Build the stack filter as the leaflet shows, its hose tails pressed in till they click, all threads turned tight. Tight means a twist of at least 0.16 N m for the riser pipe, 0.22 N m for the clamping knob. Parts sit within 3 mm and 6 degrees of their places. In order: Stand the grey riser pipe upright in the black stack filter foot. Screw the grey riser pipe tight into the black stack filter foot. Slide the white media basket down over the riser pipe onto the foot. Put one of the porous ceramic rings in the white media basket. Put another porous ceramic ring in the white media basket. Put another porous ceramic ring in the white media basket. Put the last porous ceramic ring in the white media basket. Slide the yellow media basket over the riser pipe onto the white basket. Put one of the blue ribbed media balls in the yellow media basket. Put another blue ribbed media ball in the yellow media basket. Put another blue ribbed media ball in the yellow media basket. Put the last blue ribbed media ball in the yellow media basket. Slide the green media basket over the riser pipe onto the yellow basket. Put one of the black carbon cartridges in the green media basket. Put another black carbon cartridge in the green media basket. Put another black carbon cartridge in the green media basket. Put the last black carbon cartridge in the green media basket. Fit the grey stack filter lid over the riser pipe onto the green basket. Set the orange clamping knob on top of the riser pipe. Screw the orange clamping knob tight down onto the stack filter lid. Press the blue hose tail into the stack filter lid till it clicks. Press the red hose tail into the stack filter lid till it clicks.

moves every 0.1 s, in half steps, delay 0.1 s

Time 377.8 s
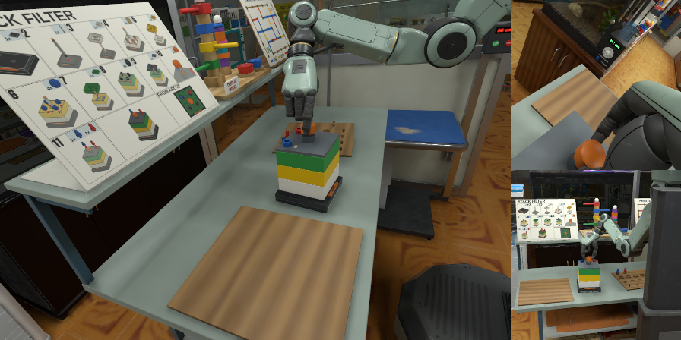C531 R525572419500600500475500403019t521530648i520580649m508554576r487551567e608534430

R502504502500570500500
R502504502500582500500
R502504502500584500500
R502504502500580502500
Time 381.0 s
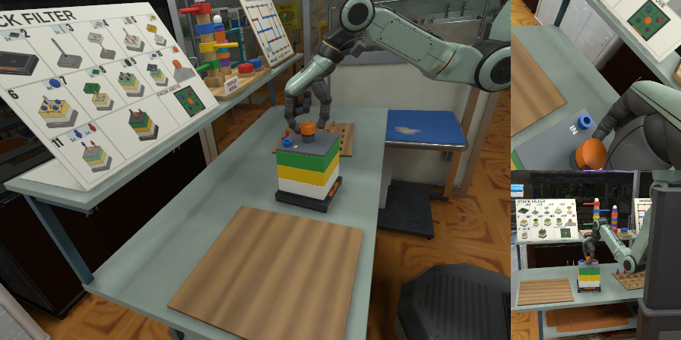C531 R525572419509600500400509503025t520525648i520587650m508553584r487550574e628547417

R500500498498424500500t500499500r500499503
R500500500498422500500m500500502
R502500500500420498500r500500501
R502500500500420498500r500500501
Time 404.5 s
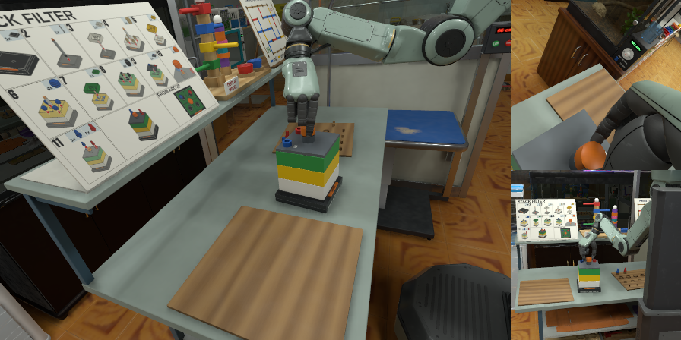C531 R525572418501600509488509401020t520527649i520579650m508552588r487549578e605532427

R498500500500548500500m500500496r500500497
R498500502500568500500t501508499i501493498m500500496r500500497
R500500502500578500500t501509499i501492498m500500496r500501497
R500500502500582500500t501510498i501490497m500500496r500501497
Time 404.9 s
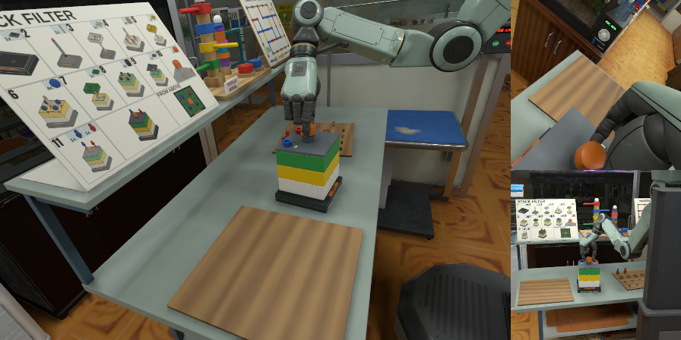C531 R525572418505600508451509413019t519528649i521580650m508552582r487549573e615540426

R500500500500582502500t502510498i502488497m500500496r500501497
R500500502502580502500t502511498i501487497r500501497
R500500502502578500500t502512498m500501498
R500500502500576500500m500501498r500501498
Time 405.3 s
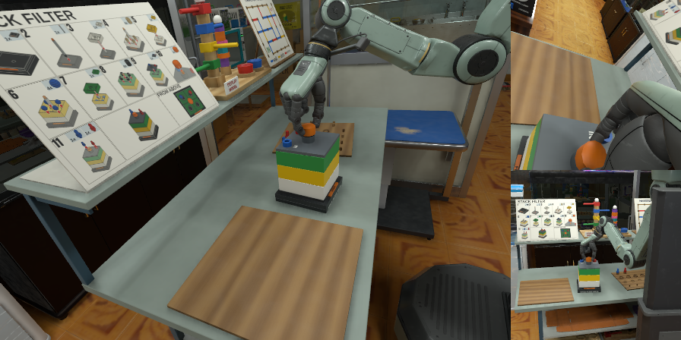C531 R525573419509600504410509458018t519529648i520580650m508553578r487550569e625546421

R502500502500576502500i502486497r500501498
R502500502502576502500m500501499
R502500502502574500500
R502502502502574500500
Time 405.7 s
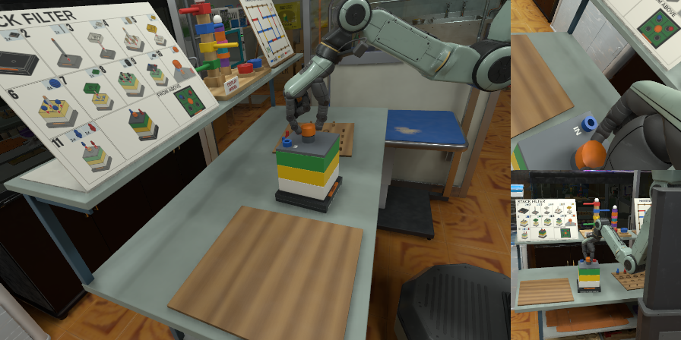C531 R525573419508600499401508507018t519530649i520581650m508554576r487551567e629548417

R502502502502576498500
R502500502502576498500
R504502501502578498500
R504502499502580498500
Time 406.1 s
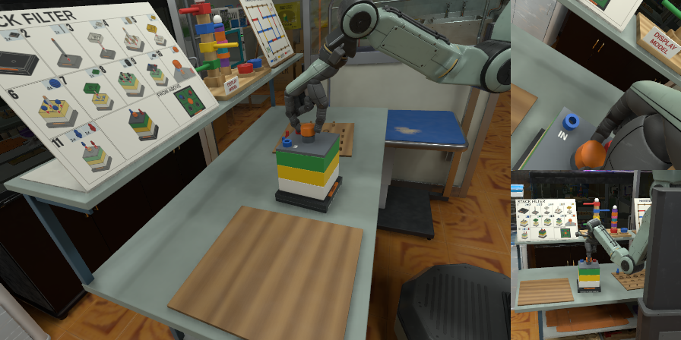C531 R525573419506600494425509565019t520530649i520580650m508554576r487551567e625546411

R504502499502576498500
R504502499502568498500
R504502499502550498500
R504500499500526498500
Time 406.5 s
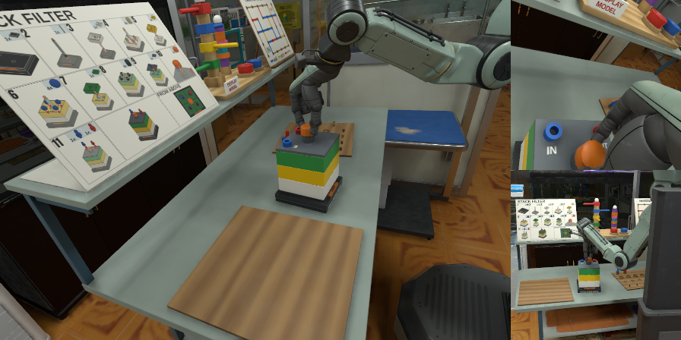C531 R525573419502600492465508593019t520529649i520580650m508554576r487551567e619543408

hold
hold
R502502498500498498500t500509498i501489497
R502502498500492498500t500503499i501496499
